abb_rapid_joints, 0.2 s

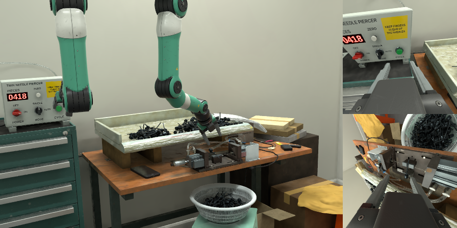R joints 73 -13 85 10 -30 112, 118 -515 145, 28 -60 -75, 30 79 -53, 60. L joints -18 -12 115 -11 -39 12, 412 98 349, 89 -16 -43, -18 -98 0, 56. Torso joints 460. Base. Camera -1148 668 587, 79 -58 -18, -60 -80 -4
T_ROB_R: MoveAbsJ [73.2,-13.2,84.7,10.2,-30.4,112.4], vmax, fine, tool0;
T_ROB_R: g_MoveTo 59.7;
T_ROB_L: MoveAbsJ [-17.8,-12.2,115.3,-11.1,-39.0,11.8], vmax, fine, tool0;
T_ROB_L: g_MoveTo 56.2;
Set_torso [459.7];
Set_base [0.0,0.0,0.0];

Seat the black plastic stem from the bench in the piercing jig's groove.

Stop;
